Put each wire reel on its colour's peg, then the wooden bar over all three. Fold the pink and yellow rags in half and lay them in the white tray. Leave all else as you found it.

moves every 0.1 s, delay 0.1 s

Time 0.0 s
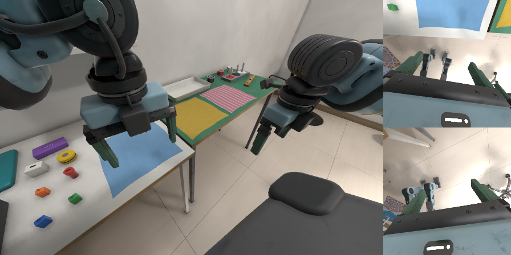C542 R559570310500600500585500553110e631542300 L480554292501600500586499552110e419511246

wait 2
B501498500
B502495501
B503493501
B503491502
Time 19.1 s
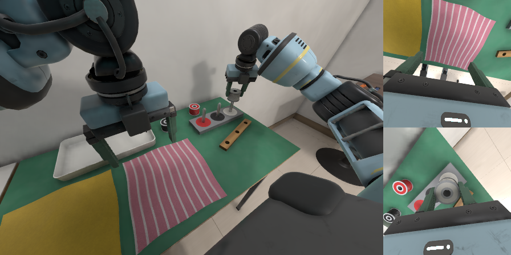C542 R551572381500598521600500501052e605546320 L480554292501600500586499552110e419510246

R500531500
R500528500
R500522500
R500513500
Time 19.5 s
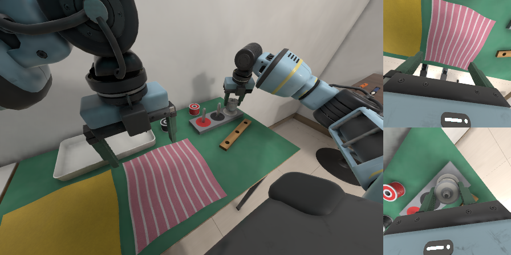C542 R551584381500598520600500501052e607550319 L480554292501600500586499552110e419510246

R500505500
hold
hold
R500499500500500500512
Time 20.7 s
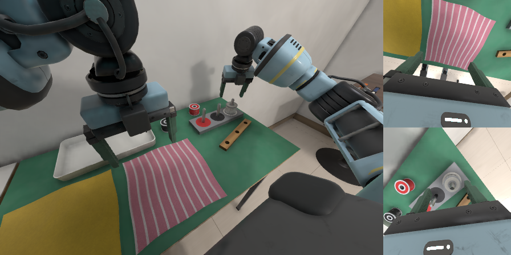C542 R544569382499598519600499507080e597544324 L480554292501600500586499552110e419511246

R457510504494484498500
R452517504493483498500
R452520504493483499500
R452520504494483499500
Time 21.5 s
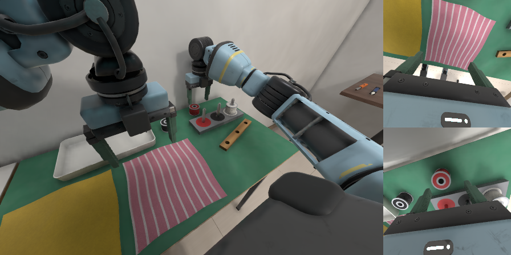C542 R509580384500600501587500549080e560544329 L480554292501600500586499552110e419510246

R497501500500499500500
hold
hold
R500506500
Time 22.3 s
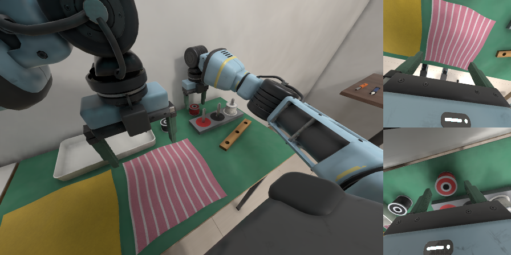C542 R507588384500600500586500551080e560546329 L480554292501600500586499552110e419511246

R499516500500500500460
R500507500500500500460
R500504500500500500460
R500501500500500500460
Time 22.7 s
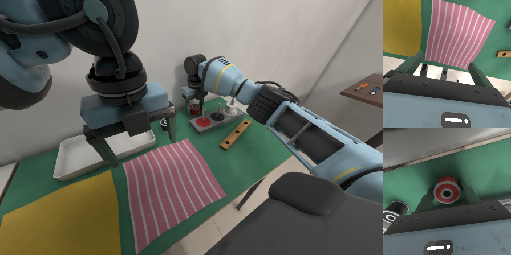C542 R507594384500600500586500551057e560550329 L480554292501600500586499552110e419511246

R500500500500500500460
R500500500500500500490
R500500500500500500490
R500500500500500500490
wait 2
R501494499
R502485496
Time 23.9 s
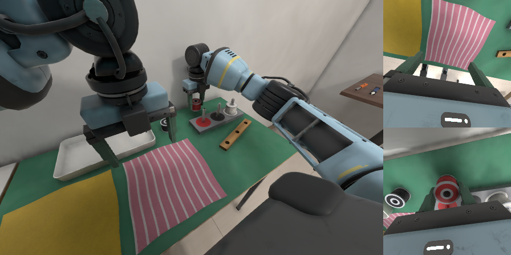C542 R509580378500600501580500560052e567545329 L480554292501600500586499552110e419511246

R510457473500482500500e525469499
R511457471499482500500e524466497
R511463472499482500500e523469495
R509473475499482500500e521474494
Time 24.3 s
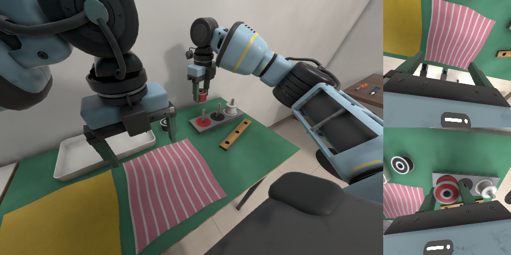C542 R513564367500600501564499577052e575536329 L480554292501600500586499552110e419511246

R508494479499487500500e520488495
R506511483499492500500e517500497
R504520490499496500500e511507499
R501517497
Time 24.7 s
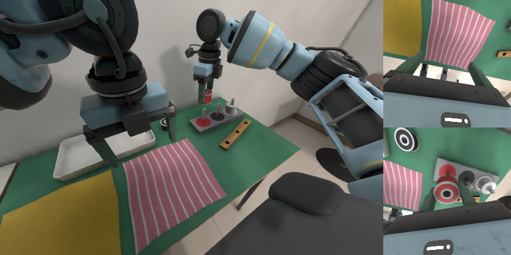C542 R517564359500600500549500587052e584530327 L480554292501600500586499552110e419510246

R500509500
hold
hold
R500503501
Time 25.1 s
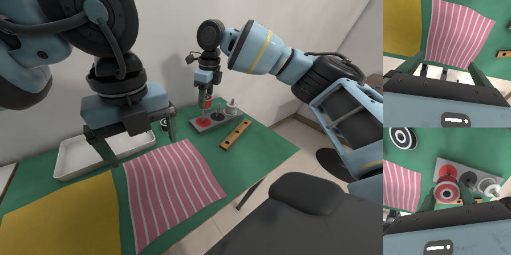C542 R517567359500600500549500587052e585532327 L480554292501600500586499552110e419511246

R501508503
R501513502
R501517501
R500522500
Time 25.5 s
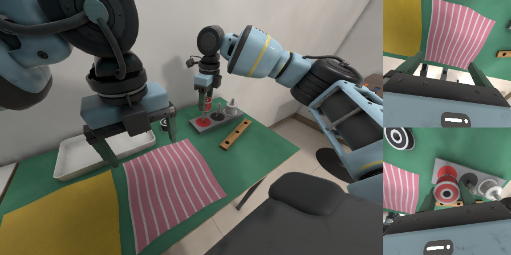C542 R517572359500600500549500587052e586534327 L480554292501600500586499552110e419511246

R500528500
R500531500
R500530500
R500522500e502506500
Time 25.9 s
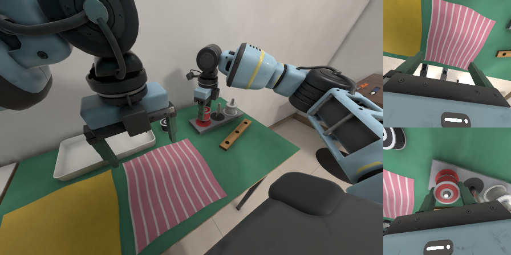C542 R517585359500600500549500587052e587540327 L480554292501600500586499552110e419511246

R500514500
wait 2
R500501500
hold
R500501500500500500512
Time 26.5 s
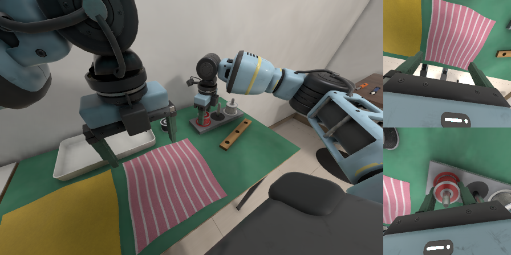C542 R517588359500600500549500587052e588540327 L480554292501600500586499552110e419510246

R500500500
R500498500
R500490500
R498480500
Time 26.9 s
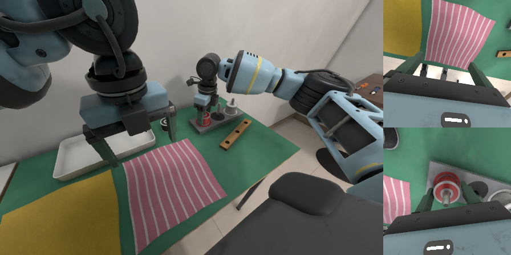C542 R517587359500600500549500587064e588540327 L480554292501600500586499552110e419510246

R490470499
R479465497500498500516
R466476496500494500500
R455492494500490500500e460491504
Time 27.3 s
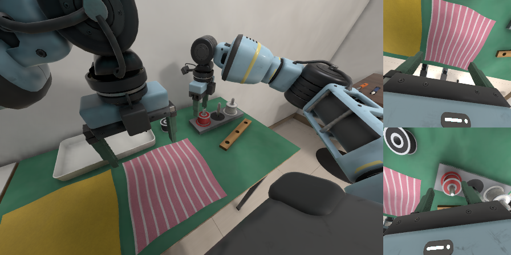C542 R508574358500600500546500589080e579535329 L480554292501600500586499552110e419510246

R449505494500489500500
R450511494501490500500
R453514494500491500500
R457512495500492500500
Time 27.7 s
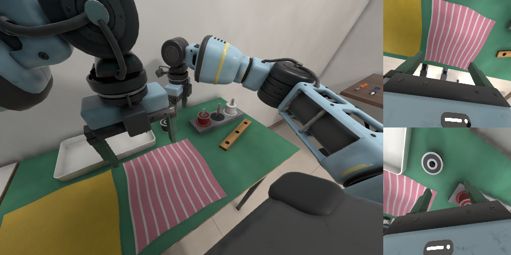C542 R489578356500600500533500595080e564535329 L480554292501600500586499552110e419511246

R468509496501494500500
R481506497501496500500
R492502499
R498501500
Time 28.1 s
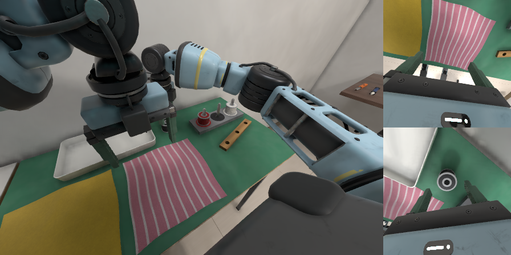C542 R477581354501600500525500597080e550536328 L480554292501600500586499552110e419511246

hold
R500500500
R500501500
R500506500
R500512500
R500521500e502507501
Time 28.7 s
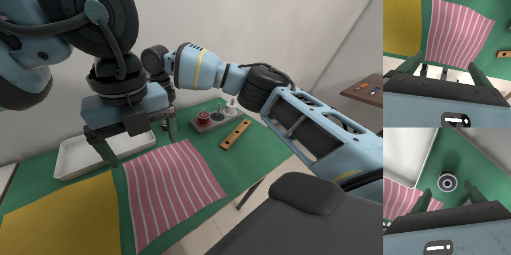C542 R477582354500600500525500597080e549537327 L480554292501600500586499552110e419511246

R500527500e503510501
R501524501e502510501
R501517501500500500460
R500509500500500500460
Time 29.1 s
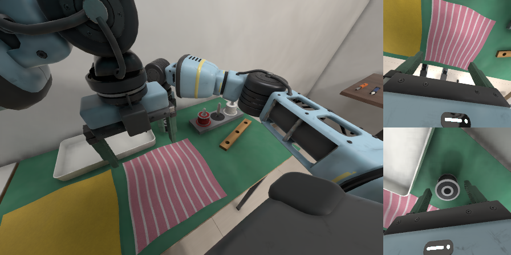C542 R477592354500600500525500597080e550541328 L480554292501600500586499552110e419510246

R500503500500500500460
R500500500500500500460
R500500500500500500490
R500500500500500500490
R500500500500500500490
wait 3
R500493500
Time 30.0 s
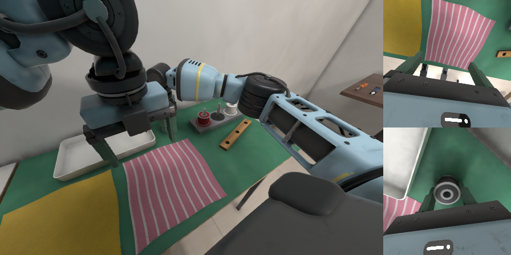C542 R477594354500600500525500597053e550542328 L480554292501600500586499552110e419510246

R501483500
R506469502
R512459503500499501500
R520460505500493501500
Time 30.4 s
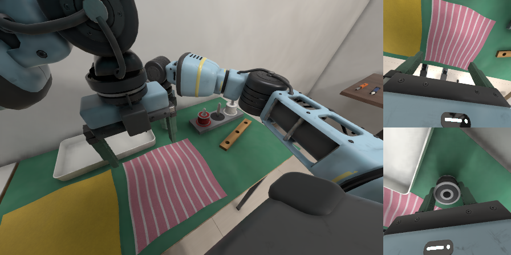C542 R479585355500600500525500597053e552537328 L480554292501600500586499552110e419510246

R528468507500487500500
R535476509500484500500e529488502
R541481510500482500500e533490502
R545485512500481500500e537494500
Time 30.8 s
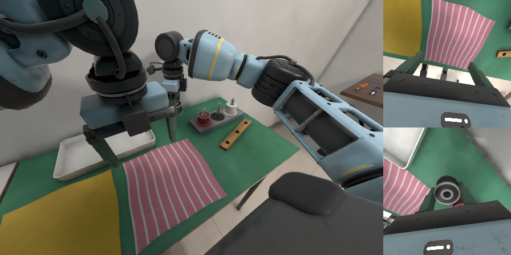C542 R492572358499600500505500600053e565532329 L480554292501600500586499552110e419511246

R547487512500481500500e537498499
R548486512500481500500e536496497
R548488512500481499500
R545488512500481500500
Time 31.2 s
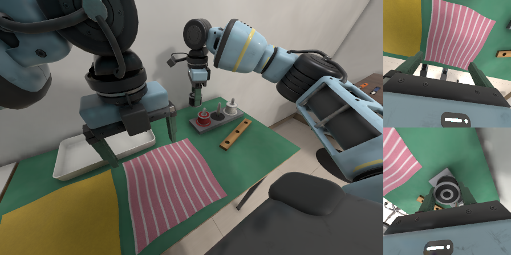C542 R510566363500600500480500598053e577531328 L480554292501600500586499552110e419510246

R542492511500482500500
R537497510501484500500
R531503508501487500500
R520509505500493500500
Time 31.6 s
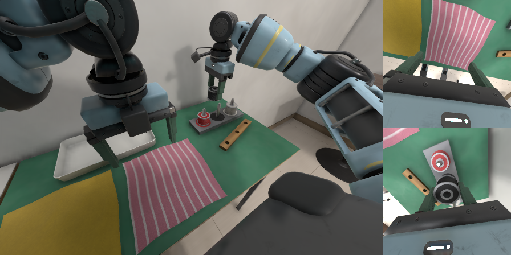C542 R528563368500600500455500589053e590532326 L480554292501600500586499552110e419511246

R510512503
R504509502
R501503501
hold
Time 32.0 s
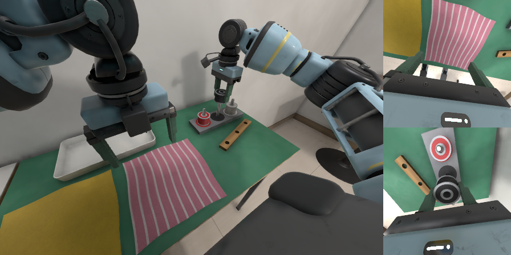C542 R534567370500600500449500586053e594534325 L480554292501600500586499552110e419511246

hold
R499504500
R499509501
R500513501e503502499
R500516501
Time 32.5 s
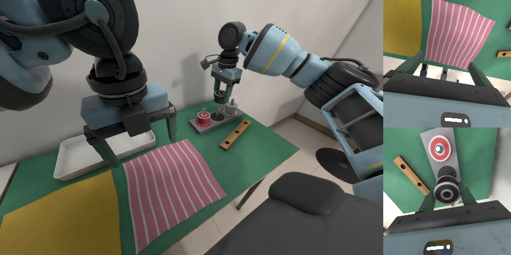C542 R534570370500600500449500586053e595535325 L480554292501600500586499552110e419511246

R500522500
R500529500
R500531500
R500528500
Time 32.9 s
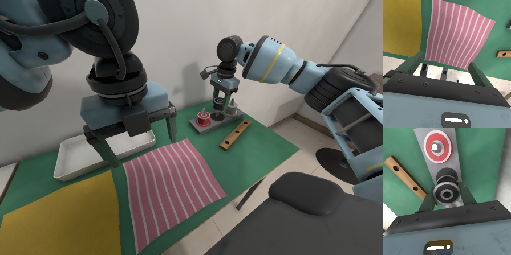C542 R534579370500600500449500586053e596538324 L480554292501600500586499552110e419511246

R500521500
R500512500
R500505500
hold
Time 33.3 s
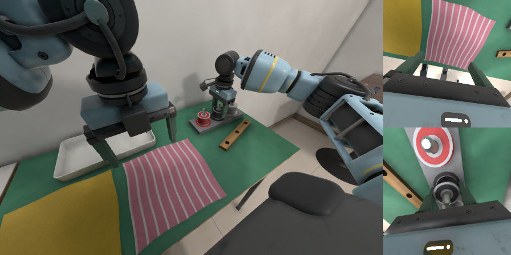C542 R534589370499600500449500586053e597542324 L480554292501600500586499552110e419511246

R500501500
hold
R500501500500500500511
R500500500
R500498500
R500490500
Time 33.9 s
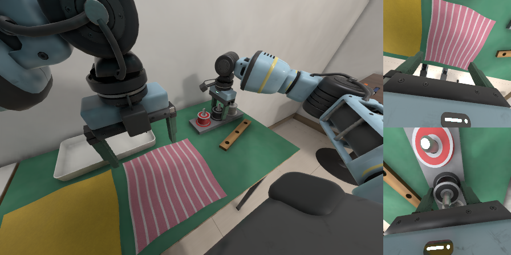C542 R534589370500600500449500586064e597542324 L480554292501600500586499552110e419511246

R501482500
R501470498e499486500
R503460495500499500496e499482500
R509460487500496500500e508484496
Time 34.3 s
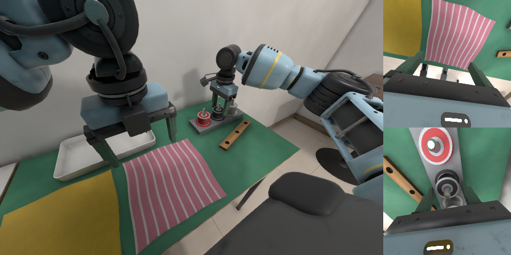C542 R534579369500600500449500586064e597537324 L480554292501600500586499552110e419511246

R516469477500493500500
R523485468500489500500
R526502463500486500500
R526517464500484500500
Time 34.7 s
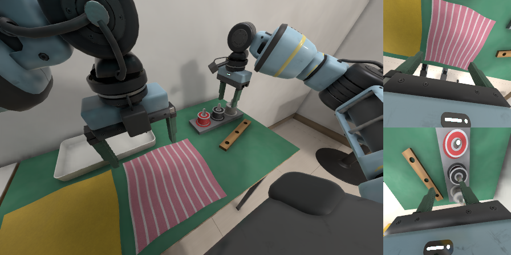C542 R542569359500600501438499579060e609536318 L480554292501600500586499552110e419511246

R523527468499486499500
R517535477499491499500
R510537486
R505530493
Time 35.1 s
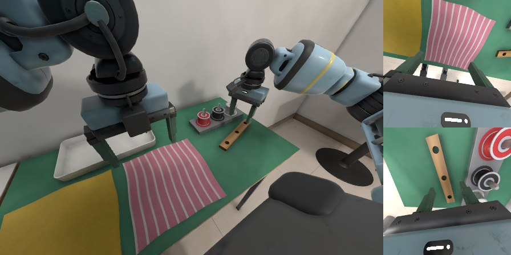C542 R550579347500600501426500568060e618540312 L480554292501600500586499552110e419511246

R502519498
R500509500
hold
hold
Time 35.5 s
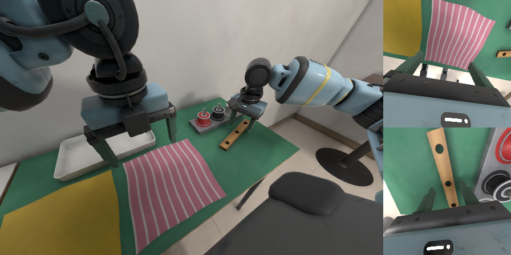C542 R552588345500600500426500567060e621542310 L480554292501600500586499552110e419511246

R500506501
R499513501
R499516502
R499515502500500500460
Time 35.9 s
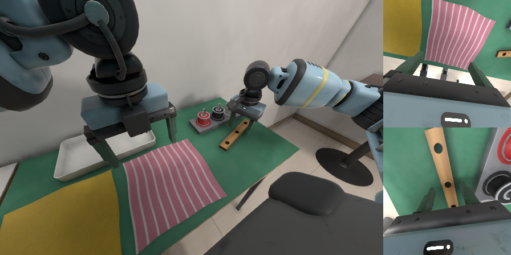C542 R551592346500600500426500567060e620543310 L480554292501600500586499552110e419511246

R500510501500500500460
R500504500500499500460
R500501500500499500460
R499500500500500500468
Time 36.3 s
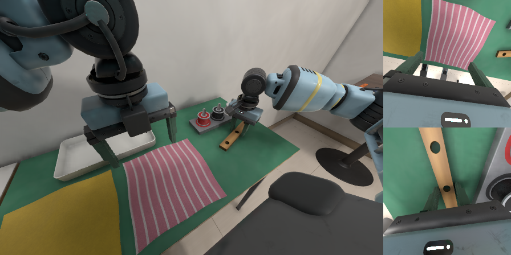C542 R551595346500600500426500567032e620544310 L480554292501600500586499552110e419511246

hold
R500500500
hold
hold
R499495500
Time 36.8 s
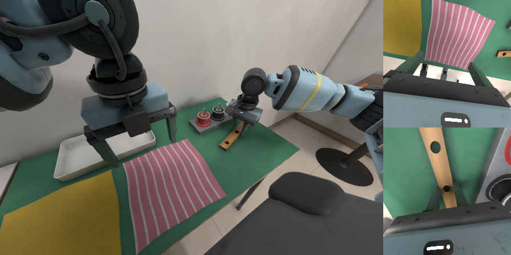C542 R551595346500600500426500567031e620544311 L480554292501600500586499552110e419511246

R498488502
R495478506500502500500e493492506
R491471510500506500500e490489508
R488467514500511500500
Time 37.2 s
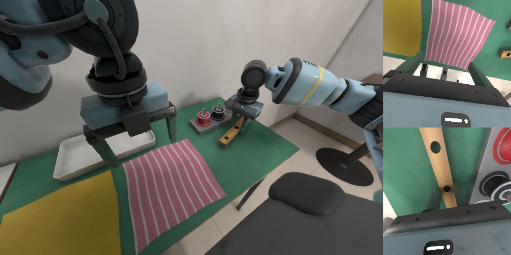C542 R549586349500600500428500570031e618541313 L480554292501600500586499552110e419511246

R485465517500514500500
R485466518500514500500
R485467517500513500500
R489476512500509500500
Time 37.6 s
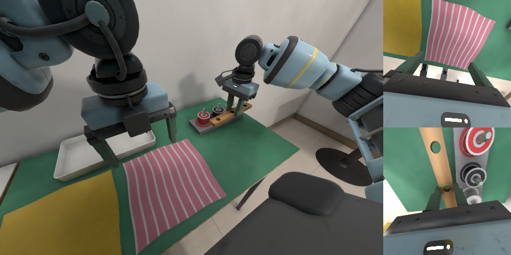C542 R543574355500600500442500582031e611538317 L480554292501600500586499552110e419511246

R493485508500505500500
R497494504500503500500
hold
R500500500
